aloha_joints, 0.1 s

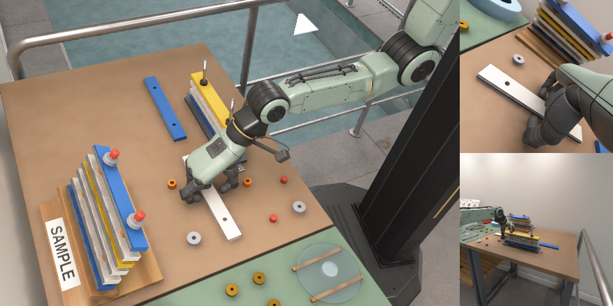R joints -11 3 87 3 -53 -5, 589 131 -3, 1 0 -100, 96 26 1, 28, tips 22 23 129, 22 88 130, 8 52 89, -14 48 79. Torso joints 772. Base. Camera 733 692 812, -20 -63 -75, -98 20 9
[-0.199, 0.059, 1.512, 0.052, -0.919, -0.083, 0.24, 0.022, 0.023, 0.129, 0.022, 0.088, 0.130, 0.008, 0.052, 0.089, -0.014, 0.048, 0.079, 0.772, 0.000, 0.000, 0.000]

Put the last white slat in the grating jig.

[-0.201, 0.061, 1.503, 0.050, -0.920, -0.082, 0.20, 0.022, 0.028, 0.129, 0.022, 0.084, 0.131, 0.008, 0.052, 0.089, -0.013, 0.048, 0.080, 0.772, 0.000, 0.000, 0.000]
